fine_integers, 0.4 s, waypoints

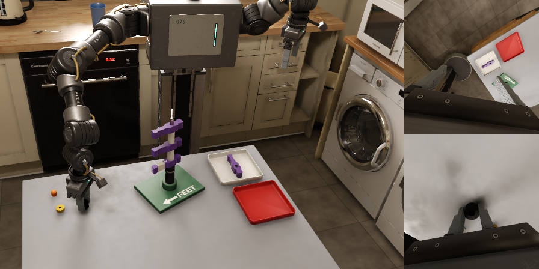R 592 -455 15, 0 0 -100, 90 -43 0, 30. L 401 279 428, 0 0 -100, 78 -63 0, 110. Camera 1638 -355 1050, -78 22 -58, 21 97 7
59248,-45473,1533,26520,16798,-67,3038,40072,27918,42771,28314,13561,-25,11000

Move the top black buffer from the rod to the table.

59264,-45485,1415,26580,16835,3,5038,40112,27887,42772,28317,13562,-30,11000
